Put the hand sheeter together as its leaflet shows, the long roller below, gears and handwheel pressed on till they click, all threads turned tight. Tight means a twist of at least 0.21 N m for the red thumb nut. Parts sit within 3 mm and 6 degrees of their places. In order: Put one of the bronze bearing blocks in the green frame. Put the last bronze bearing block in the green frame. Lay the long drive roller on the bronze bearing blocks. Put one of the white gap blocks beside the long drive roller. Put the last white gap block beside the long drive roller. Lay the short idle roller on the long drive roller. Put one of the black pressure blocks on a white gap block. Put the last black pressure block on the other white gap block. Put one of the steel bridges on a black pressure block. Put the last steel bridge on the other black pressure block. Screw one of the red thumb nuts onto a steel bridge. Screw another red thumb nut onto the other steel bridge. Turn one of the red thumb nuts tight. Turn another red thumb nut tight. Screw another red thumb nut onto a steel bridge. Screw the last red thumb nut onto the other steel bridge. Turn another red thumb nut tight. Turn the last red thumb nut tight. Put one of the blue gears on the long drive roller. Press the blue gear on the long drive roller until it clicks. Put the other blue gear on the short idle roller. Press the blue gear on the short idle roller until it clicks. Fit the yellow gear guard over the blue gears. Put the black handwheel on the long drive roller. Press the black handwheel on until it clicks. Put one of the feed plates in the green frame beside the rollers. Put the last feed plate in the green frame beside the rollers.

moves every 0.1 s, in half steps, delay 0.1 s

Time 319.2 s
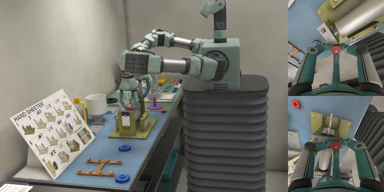C516 R485624687500600500584500446021t500482646i516508646m484510646e517555749 L472624639500600500530500595021t500519646i515490646m483492646e487557570

Rt500499500i501501500m499501500 L504496502500544500500
Rt500497500i502502500m498501500 L504496502499552502500t499480490i481522484m529508484
R504498502500500500500t500497499i502503499m497501499 L504496502500492500500
Rt500494500i506505500m494502500
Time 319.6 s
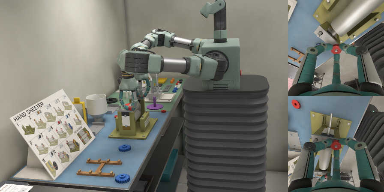C516 R485624687500600500584500446026t500479646i519509647m483512646e517555749 L472624639500600500550500586021t500519646i515490646m482492646e487556570

Rt500494500 Lt499480489m529507483
Rt500496501
hold
Rm499500500 Lt499485493i483515489m520508489
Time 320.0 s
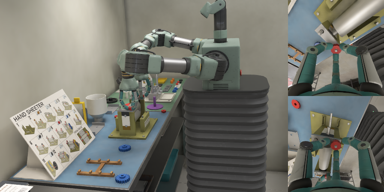C516 R485624687500600500584500446039t500473646i524513647m477514646e517555749 L472624638500600500539500592021t500519646i516492646m484490646e487557570

Rt500499500 Lt500495498i494506497m507503497
Rm499500500 Lt500501500i501500500m499500500
Lt500502500i502500500m499499500
Lt500503500i503499500m498498500
Lt500504500i504499500m498497500
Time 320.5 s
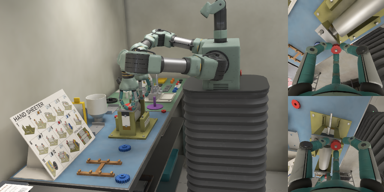C516 R485624687500600500584500446040t500472647i524514647m476514646e517555749 L472624639500600500540500592025t500521646i518490647m482490646e487557570

Lt500506500i506496500m495496500
hold
hold
hold
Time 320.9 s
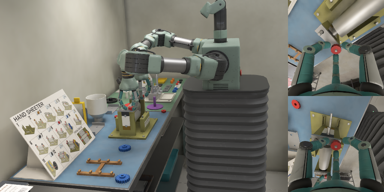C516 R485624687500600500584500446040t500472646i524514647m476514646e517555749 L472624639500600500540500592036t500527646i523487647m478487646e487557570

Lt500501500m499500500
R502496501
hold
hold
R504498502
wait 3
L502498501
hold
R502500501 L502500501
hold
L502498501
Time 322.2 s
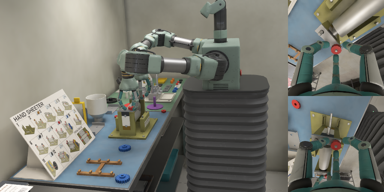C516 R485624687500600500584500446040t500472646i524514647m476514646e517555749 L472624639500600500540500592040t500528646i524486647m476486646e487557570

hold
hold
R508474507 L499482502499492502500t500501500i501499500m499499500
R514450519 L496468505499482502500
R532432548 L490460509500460500500
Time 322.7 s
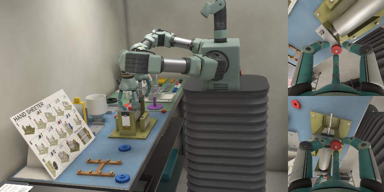C516 R485624687500600500584500446040t500472646i524514647m476514646e517554749 L471624638500600500539500592040t500528646i525486647m476486646e487557570

R551432577 L486462514500442500500
R567442601 L480470518500428500500
R573452612 L476476521500422500500
R575462617 L474484517500418500500
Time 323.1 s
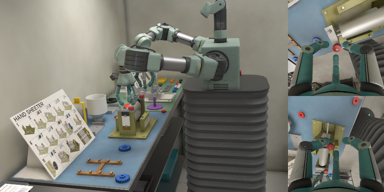C516 R493612699500600500584500446040t500472646i524514647m476514646e527546761 L468617640500600500507500600042t500529646i525485647m475485646e487554573

R574464616 L474488515500418500500
R574466614 L474492515499418502500
R577466613 L477494514499418502500
R577466613 L477494514499416502500
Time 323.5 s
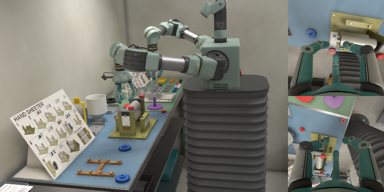C516 R506605721500600500584500446040t500472646i525514647m476514646e546544779 L463615644500600500455500590042t500529646i525485647m475485646e485555576

R576466615 L477496514500416500500
R576466615 L479498515500416500500
R574468614 L477498514500418500500
R572474609 L477498514502418501500
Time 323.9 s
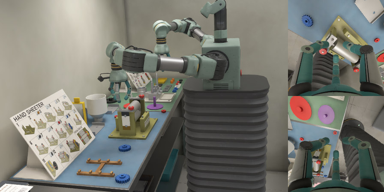C516 R520599743500600499584500446040t500472646i525514647m476514646e570545792 L458615647500600500416500554042t500529646i525485647m475485646e484557581

R565482600 L478500512502418501500
R550498574 L478502512499418502500
R532512548 L476502512499416502500
R516512524 L473504513500418500500
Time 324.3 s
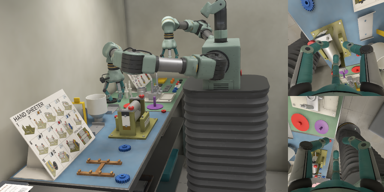C516 R532596761500600499584500446040t500472646i525514647m476514646e591551799 L454615650500600500400500503042t500529646i525485647m475485646e482560585

L473508513502418501500
L473510513502418501500
L475516514500418500500
L478520512500424500500
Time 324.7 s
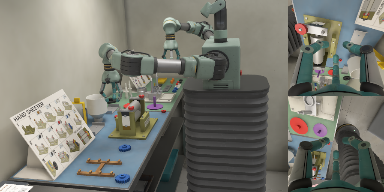C516 R534598765500600500584500446040t500472646i525514647m476514646e594554799 L449617653500600500412500452042t500529646i525485647m475485646e481563589

L480526511499434502500
L486532507499454502500
L492534503502472501500
L498524499502488501500
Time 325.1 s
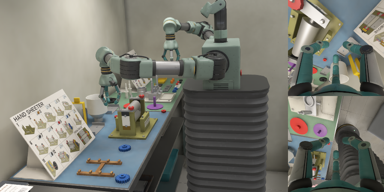C516 R534598765500600500584500446040t500472646i525514647m476514646e594553799 L444622655500600499440499420042t500529646i525485647m475485646e479567594

hold
hold
hold
hold
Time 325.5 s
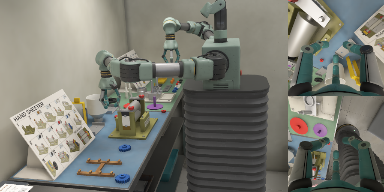C516 R534598765500600500584500446040t500472646i525514647m476514646e594553799 L444625655500600500445500417042t500529646i525485647m475485646e479570594

hold
R500498496 L502498496
R500498494 L502498494
R500496494
hold
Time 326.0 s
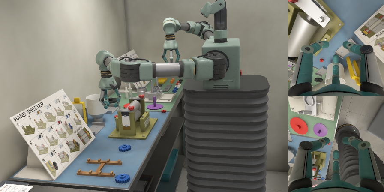C516 R534598764500600500584500446040t500472646i525514647m476514646e594553799 L444625655499600500445500417042t500529646i525485647m475485646e479570594

hold
hold
B500500499
B500500491
B500499475
